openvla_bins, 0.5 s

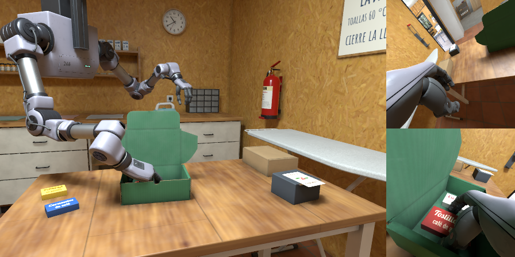R -176 210 842, -5 86 50, 97 -8 23, 69, tips 15 4 124, 24 88 125, 5 89 126, -11 40 64, -27 37 60. L -56 -147 1330, 2 99 14, -72 -8 68, 35, tips 15 -22 124, 23 -72 125, 5 -72 125, -11 -40 66, -27 -38 59. Base. Camera 380, 2 -98 -17

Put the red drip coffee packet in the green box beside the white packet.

128 104 123 128 128 128 184 128 128 128 128 128 128 128 128 128 128 128 129 128 128 127 128 128 128 128 128 128 93 128 128 128 128 128 128 128 128 128 128 128 128 128 128 128 128 128 128
